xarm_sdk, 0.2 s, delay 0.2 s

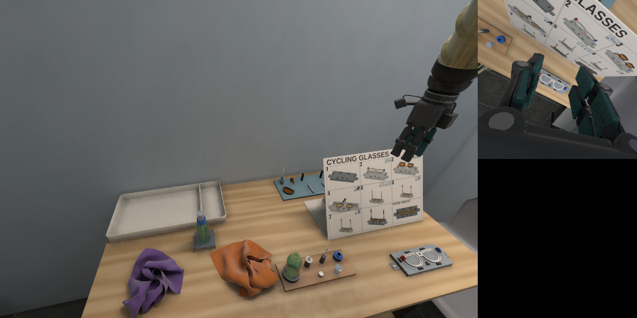R 678 -442 349, 1 -1 -100, 55 -84 1, 48. Base. Camera 138 8 677, 81 7 -59, 9 -100 0
arm.set_servo_cartesian([678.3, -442.1, 348.7, 179.4, 0.0, 33.2])
arm.set_gripper_position(364)
base.move(0.0, 0.0, 0.0)

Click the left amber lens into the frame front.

arm.set_servo_cartesian([722.2, -354.2, 364.1, 179.6, 0.0, 40.9])
